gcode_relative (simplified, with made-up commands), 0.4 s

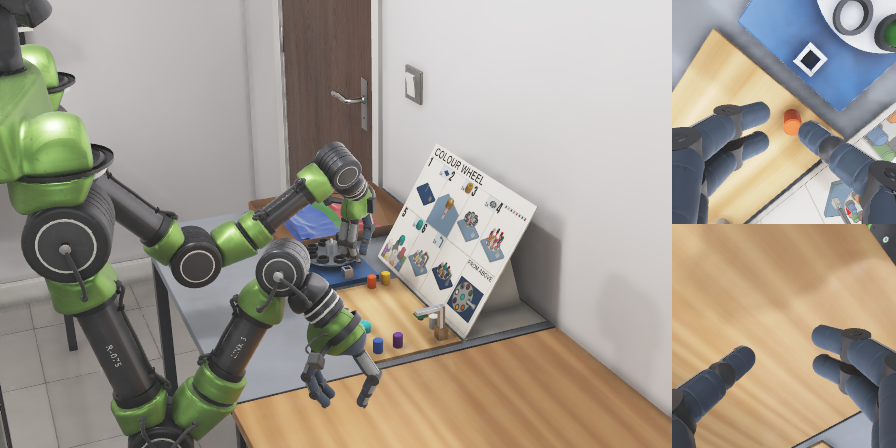R 446 -324 142, 9 0 -100, -77 64 -7, 40, tips 0 -29 145, 12 27 146, -12 28 147. L 701 243 94, 1 0 -100, 80 60 1, 20, tips 0 19 145, 12 -18 147, -12 -17 147. Base. Camera 15 -1468 972, 32 86 -40, 93 -36 -2

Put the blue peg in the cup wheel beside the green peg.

T1 G91 G1 X0.0 Y-0.3 Z-0.1 A0.0 B0.0 C0.0 S39.5
T2 G91 G1 X-17.0 Y-68.6 Z0.3 A0.2 B0.1 C2.2 S19.6
